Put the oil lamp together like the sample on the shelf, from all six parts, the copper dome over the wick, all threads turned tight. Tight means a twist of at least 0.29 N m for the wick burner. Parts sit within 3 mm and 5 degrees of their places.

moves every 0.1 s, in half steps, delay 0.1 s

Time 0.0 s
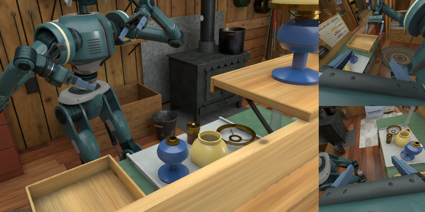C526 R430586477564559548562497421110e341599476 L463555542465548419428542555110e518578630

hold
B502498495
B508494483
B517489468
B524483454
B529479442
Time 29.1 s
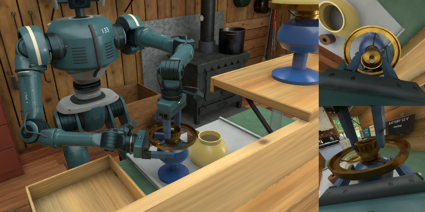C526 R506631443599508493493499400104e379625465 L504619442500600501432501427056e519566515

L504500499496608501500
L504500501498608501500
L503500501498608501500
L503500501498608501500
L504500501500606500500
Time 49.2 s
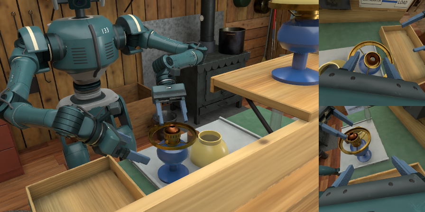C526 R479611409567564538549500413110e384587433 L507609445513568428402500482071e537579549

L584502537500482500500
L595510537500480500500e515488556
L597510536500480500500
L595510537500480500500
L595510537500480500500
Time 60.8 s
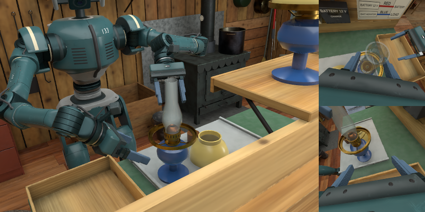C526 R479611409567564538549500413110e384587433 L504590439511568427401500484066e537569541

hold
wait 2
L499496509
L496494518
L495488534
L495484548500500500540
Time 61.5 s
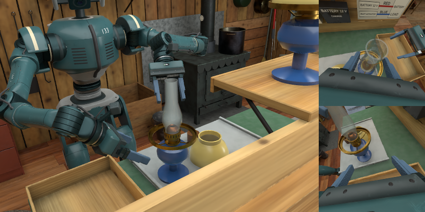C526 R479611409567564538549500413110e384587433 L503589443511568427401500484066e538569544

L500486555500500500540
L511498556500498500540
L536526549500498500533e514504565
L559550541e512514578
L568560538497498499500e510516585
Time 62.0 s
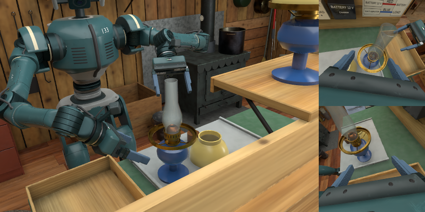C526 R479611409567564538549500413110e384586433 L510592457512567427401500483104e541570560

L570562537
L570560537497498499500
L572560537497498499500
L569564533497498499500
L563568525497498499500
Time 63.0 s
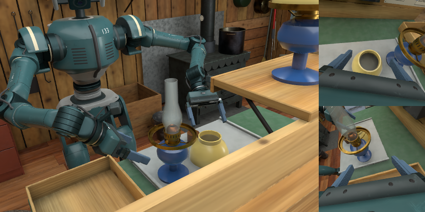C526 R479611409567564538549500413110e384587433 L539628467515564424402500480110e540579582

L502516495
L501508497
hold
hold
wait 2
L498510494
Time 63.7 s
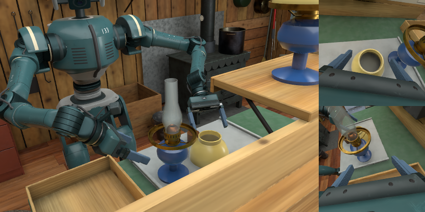C526 R479611409567564538549500413110e384587433 L539631466515564424402500480110e540579581

L497520491
L500528487
L502532487
L501526491
L501518496
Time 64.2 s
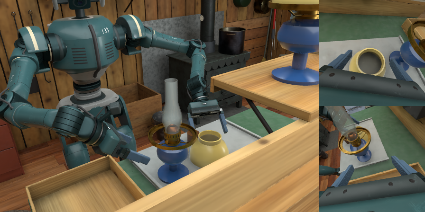C526 R479611409567564538549500413110e384587433 L539637463515564424402500480110e539583577

L501508497
hold
L500500500
L500500500500500500460
L500500500500500500460
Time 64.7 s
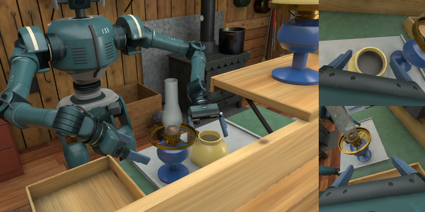C526 R479611409567564538549500413110e384587433 L539639463515564424402500480109e539584577

L500500500500500500460
L500500500500500500460
L500500500500500500460
L500500500500500500490
L500500500500500500490
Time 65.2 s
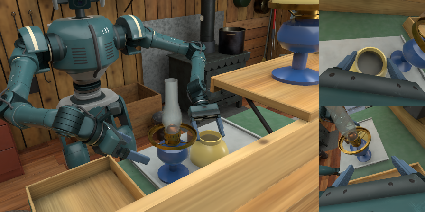C526 R479611409567564538549500413110e384587433 L539639463515564424402500480084e539584576

L500500500500500500490
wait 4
L500486500
L500466500
L506438500
L511418502
L519406506
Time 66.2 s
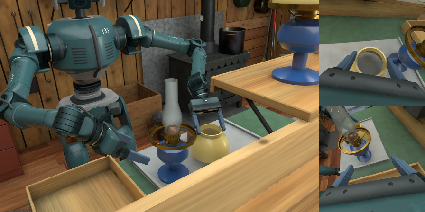C526 R479611409567564538549500413110e384587433 L541627463515564425402500480084e540579578

L523402507e508452512
L521400505
L516398505
L508398504500502500500
L501398504
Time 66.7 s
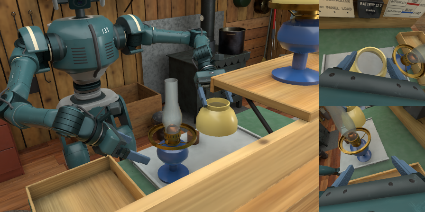C526 R479611409567564538549500413110e384587433 L546600465515564425402500481084e542568581

L497396503
L492396503497502499500
L490396501e504466486
L491396499
L489398499
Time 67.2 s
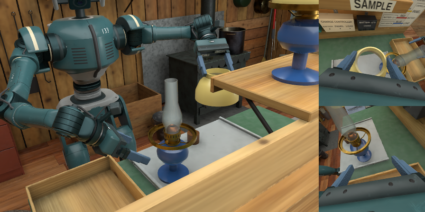C526 R479611409567564538549500413110e384587433 L544572465514564424402500482084e543560578

L487402498
L478410493498502501500
L469422485
L458436476
L447448468500500500500
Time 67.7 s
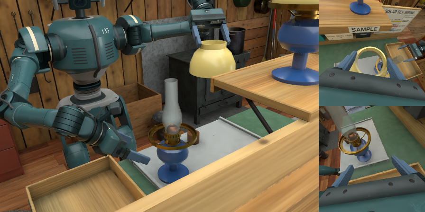C526 R479611409567564538549500413110e384587433 L537549462513564424402500483084e542552567

L435460459500502500500
L424472452e487470439
L419482448e482468436
R500500500 L416484446
L416486446
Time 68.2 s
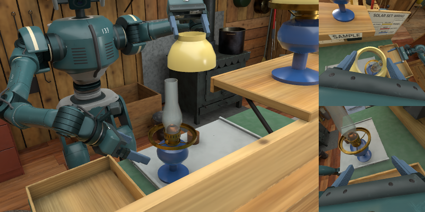C526 R479611409567564538549500413110e384587433 L516542448513564424401500483084e538543549

L421490449500502500500
L443500464
L468514481
L489518493
L497514499
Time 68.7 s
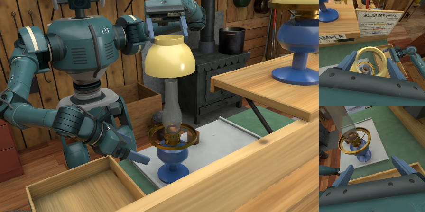C526 R480611409567564538549500413110e384587433 L503543440513564424401500484084e533541538

hold
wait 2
L500498500
L500500500
L500506500
L502516499501500502500
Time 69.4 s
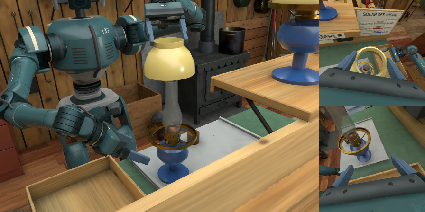C526 R480611409567564538549500413110e384587433 L503545440512564424401500484084e534542538

L504534501
L504554501501500502500
L502570499
L500580500
L500582500
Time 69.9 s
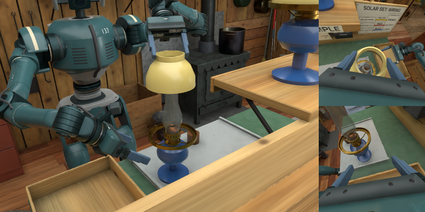C526 R480611409567564538549500413110e384587433 L504559439511564424401499484084e536551541

L500584500
L500584500e505532509
L500582500
L501576502
L501572502
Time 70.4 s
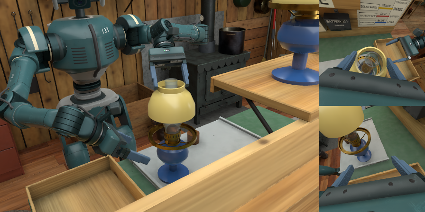C526 R479611409567564538549500413110e384587433 L504582439511564424401499484084e538561543

L500550500
L498526501
L498510501
hold
hold
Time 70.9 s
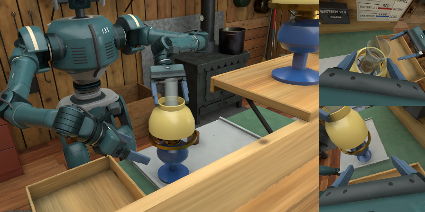C526 R479611409567564538549500413110e384587433 L504592439511564424401499484084e538566544

L501498502
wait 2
L500502500
L500508500501498497500
L500518500501498496500
L500522500
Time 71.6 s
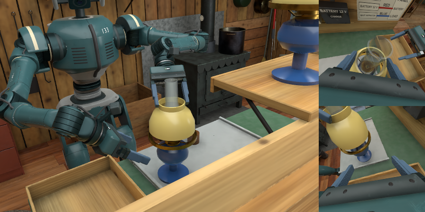C526 R480611409567564538549500413110e384587433 L504593439513565425401500484084e538566544

L500522500
L500518500
L500514500
L500508500
hold
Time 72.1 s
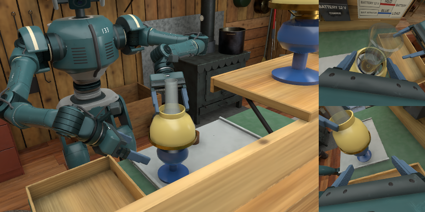C526 R480611409567564538549500413110e384587433 L504599439513565425401500484084e538569544

hold
hold
hold
L500500500500500500524
hold
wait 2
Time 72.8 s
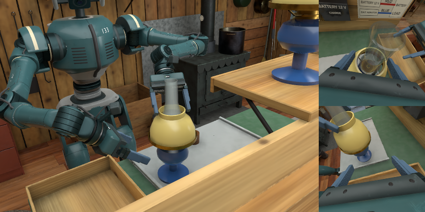C526 R479611409567564538549500413110e384587433 L504599439513564425401500484101e538569544

hold
hold
L499498504
L498492511
L497480522
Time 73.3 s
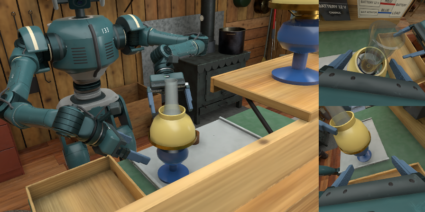C526 R479611409567564538549500413110e384587433 L504598440513565425401500484108e538569545

L495470535
L493464547e513472532
L491462554e512470534
L490466563
L487474572
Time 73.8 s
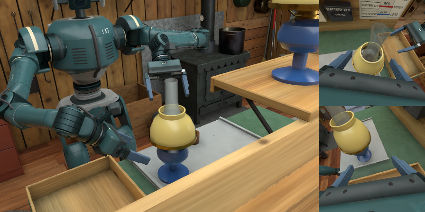C526 R479611409567564538549500413110e384587433 L502589454513564425401500483108e541563554

L486480577
L487480574
L489486561
L493490541501502497500
L496496520
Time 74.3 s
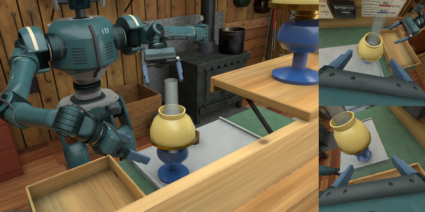C526 R479611409567564538549500413110e384587433 L499584471513564425401501484108e543561567

L498500507500500500500
hold
hold
hold
hold
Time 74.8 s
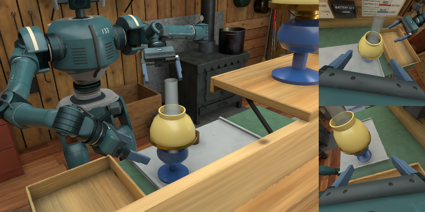C526 R479611409567564538549500413110e384587433 L498584472513564425401501484108e543561567

hold
hold
hold
hold
hold
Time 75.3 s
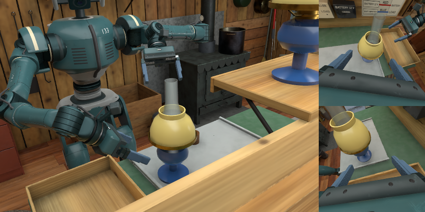C526 R479611409567564538549500413110e384587433 L498584472513564425401501484108e543561567

done
